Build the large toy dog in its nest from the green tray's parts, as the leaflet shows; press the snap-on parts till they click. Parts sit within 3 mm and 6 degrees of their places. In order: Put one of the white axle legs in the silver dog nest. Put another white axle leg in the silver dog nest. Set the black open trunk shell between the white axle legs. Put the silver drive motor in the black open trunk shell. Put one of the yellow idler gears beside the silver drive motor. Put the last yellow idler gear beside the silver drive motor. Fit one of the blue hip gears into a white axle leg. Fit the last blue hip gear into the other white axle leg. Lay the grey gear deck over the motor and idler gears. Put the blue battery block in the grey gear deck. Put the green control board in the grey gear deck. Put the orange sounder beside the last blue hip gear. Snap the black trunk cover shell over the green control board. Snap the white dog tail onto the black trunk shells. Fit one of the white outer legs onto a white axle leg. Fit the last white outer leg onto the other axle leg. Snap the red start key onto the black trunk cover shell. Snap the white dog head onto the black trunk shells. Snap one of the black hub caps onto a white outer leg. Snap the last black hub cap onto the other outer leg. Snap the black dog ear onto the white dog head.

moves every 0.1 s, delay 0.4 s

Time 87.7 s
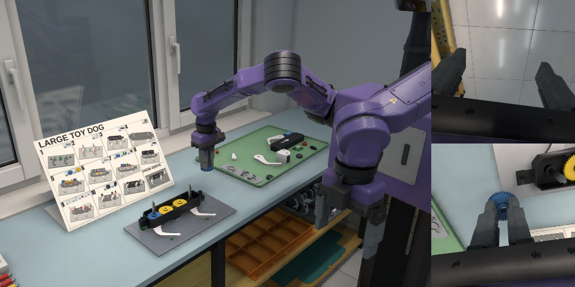C524 R488653546501600501428501431017e541558495 L557614399500600500560500420094e631530425

hold
hold
hold
R500500500
hold
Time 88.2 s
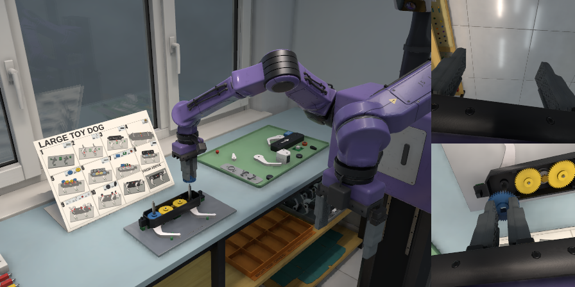C524 R476656532500600501427501432017e539559496 L557614399500600500560500420094e631530425

hold
R500501500
R501502500499500500500
R501506500
R501509500
R500512500
R500514500
R500519500
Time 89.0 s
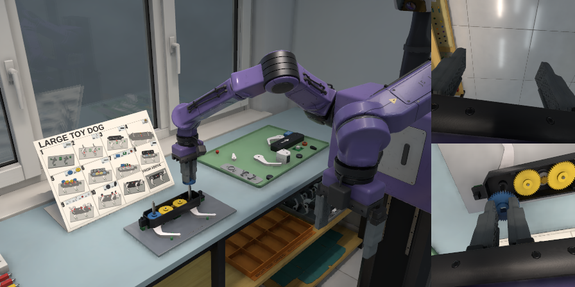C524 R475657531500600500426500432017e539559496 L557614399500600500560500420094e631530425

R500524500
R500527500e490516499
R500528500
R500523500
R500518500
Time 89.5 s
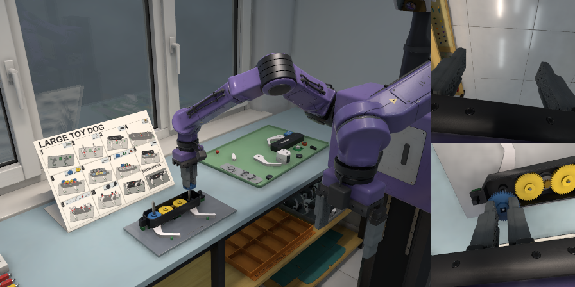C524 R476662532500600500426500432017e536561497 L557614399500600500560500420094e631530425

R500511500
hold
R500502500
hold
hold
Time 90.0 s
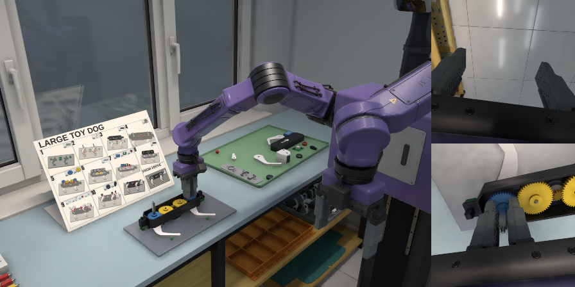C524 R475673531500600500426500432017e533567497 L557614399500600500560500420094e631531425

R500501500
R500500500500500500514
R500500500500500500507
hold
hold
R501498500
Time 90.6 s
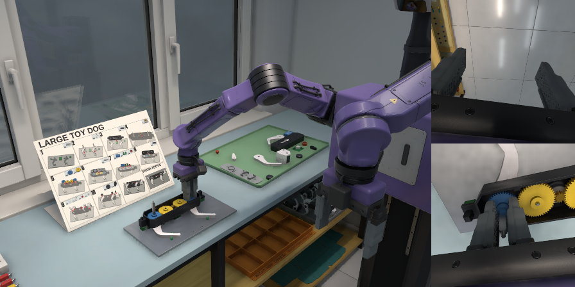C524 R475674532500600500426500432017e532567497 L557614399500600500560500420094e631531425

R501494500
R500486500
R500472500
R500459501e515481498
R503456503e517479498
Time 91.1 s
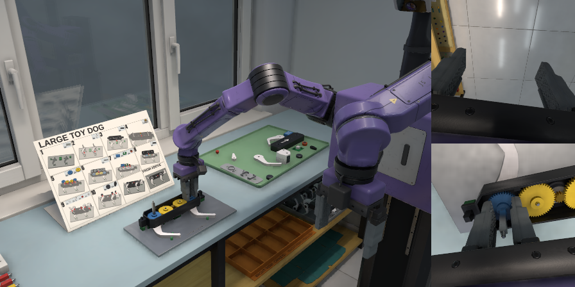C524 R476673531500600500426500432024e532567497 L557614399500600500560500420094e631531425

R508462508e515481500
R518476521e511483504
R529489536500499499540e506485508
R541497551500499499540e502485512
R550499561500499500533e499484517
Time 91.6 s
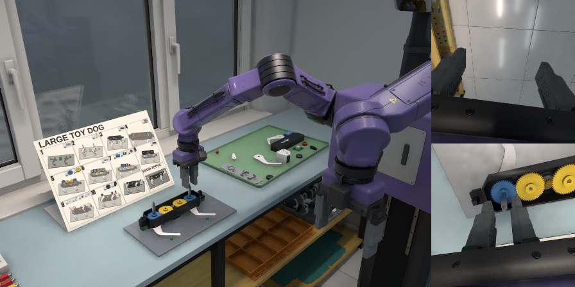C524 R476660532499600500426499432024e537561497 L557614399500600500560500420094e631531425

R555500566e495484522
R557500567e492485527
R557501568e487488532
R557505567501499499500e483491538
R555513566e476497546
